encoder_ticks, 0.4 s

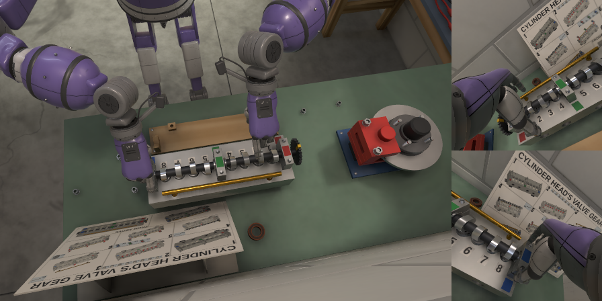R joints 109 31 -97 93 53 -67 71, 597 -76 146, 0 0 -100, 100 0 0, 47, tips 15 4 125, 15 88 125, 6 45 63, -10 43 56. L joints 109 52 -89 105 58 -69 59, 567 192 192, 0 0 -100, -100 1 0, 57, tips 15 3 124, 15 -95 125, 6 -43 75, -10 -40 66. Torso joints 472. Base. Camera 843 51 868, -35 9 -93, 19 98 3
3292,2401,949,3104,2652,1280,2860,47,15,4,125,15,88,125,6,45,63,-10,43,56,3293,2637,1039,3243,2707,1262,2714,57,15,3,124,15,-95,125,6,-43,75,-10,-40,66,472,0,0,2048

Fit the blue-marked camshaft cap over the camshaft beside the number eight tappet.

3286,2401,947,3103,2645,1284,2863,48,15,3,125,15,89,125,6,45,63,-10,42,57,3293,2637,1039,3243,2707,1262,2714,57,15,3,124,15,-95,125,6,-43,74,-10,-40,66,472,0,0,2048
